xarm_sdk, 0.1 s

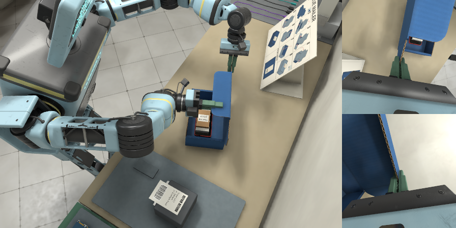R 600 3 223, 100 6 3, -3 0 100, 2. L 631 223 182, 2 -37 -93, -100 -3 -1, 2. Base. Camera 551 -598 1072, -12 53 -84, 98 18 -2
right.set_servo_cartesian([599.7, 3.2, 223.1, 88.5, 0.0, 93.3])
right.set_gripper_position(16)
left.set_servo_cartesian([631.0, 223.4, 181.9, -179.4, -21.7, -88.4])
left.set_gripper_position(17)
base.move(0.0, 0.0, 0.0)

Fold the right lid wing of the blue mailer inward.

right.set_servo_cartesian([600.7, 3.1, 225.0, 96.9, 0.3, 93.2])
right.set_gripper_position(0)
left.set_servo_cartesian([631.6, 225.1, 182.0, -180.0, -21.7, -87.7])
left.set_gripper_position(0)
base.move(0.0, 0.1, 0.0)
